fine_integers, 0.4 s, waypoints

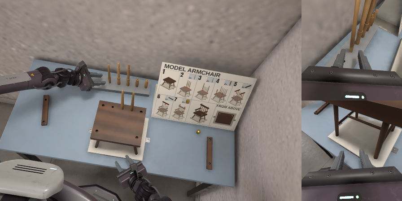R 331 -64 72, 47 67 -58, 82 -57 0, 40. L 642 202 85, 61 -55 -57, -67 -74 0, 34. Base. Camera 99 -167 1191, 44 9 -89, 39 -91 10
33135,-6359,7227,-21841,-11421,-11307,4000,64191,20169,8459,23541,-9066,12310,3390,0,0,0

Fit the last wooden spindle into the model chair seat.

33122,-6361,7229,-21835,-11419,-11308,4000,67697,16897,6518,23525,-9110,12440,3390,0,-5,1
